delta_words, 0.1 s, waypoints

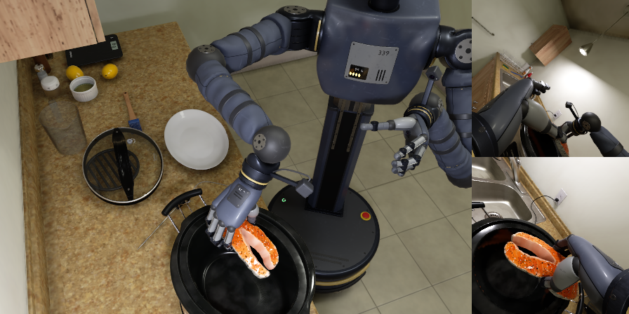R -1 805 467, -1 100 -1, -70 -2 -71, 45, tips 18 14 124, 21 73 125, 4 75 125, -13 79 122, -29 76 109. L 292 652 597, -95 -8 -32, -33 19 93, 96, tips 15 12 123, 21 -106 124, 4 -106 125, -13 -107 122, -28 -104 102. Camera 1082, 0 76 65, 100 1 0

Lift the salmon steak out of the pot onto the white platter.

R left 25 up 16 away 50 tipaway 0 close 16t499517498i500490498m500495499r501497499l501497500 L up 1 away 1
